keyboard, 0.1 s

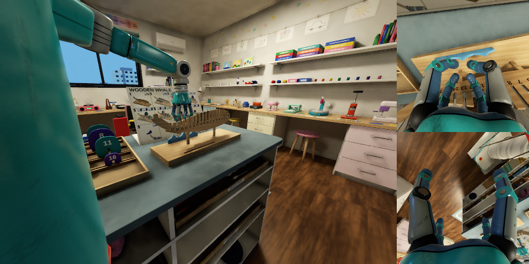R 353 -92 -64, 0 100 0, -62 0 78, 126, tips 0 -73 123, 72 0 123, 0 72 123, -72 0 123. L -71 133 596, 2 100 0, 25 -1 97, 25, tips 0 19 123, 20 0 123, 0 -19 123, -19 0 123. Base. Head 52 17. Camera 1087, 0 30 95, 100 0 0

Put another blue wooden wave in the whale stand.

L> a3 r10 s2 e7 j1 x1
